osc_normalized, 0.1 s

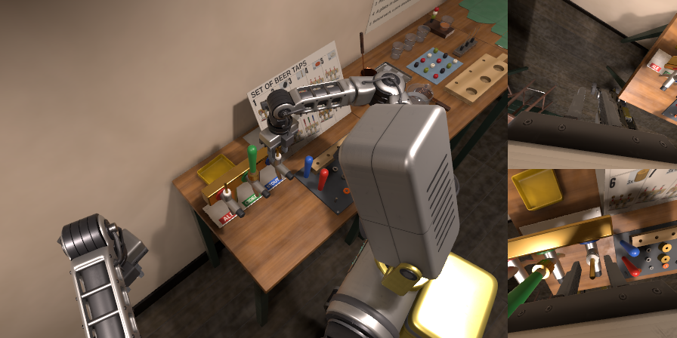R 456 -222 197, 0 0 -100, -24 -97 0, 43. L 460 315 352, 0 0 -100, 0 -100 0, 26. Base. Camera 119 333 1052, 35 -45 -82, -81 -59 -3

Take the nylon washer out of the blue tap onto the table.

[0.000, -0.001, -0.019, 0.000, 0.000, 0.000, 0.22, 0.000, 0.000, 0.000, 0.000, 0.000, 0.000, 0.52, 0.000, 0.000, 0.000]
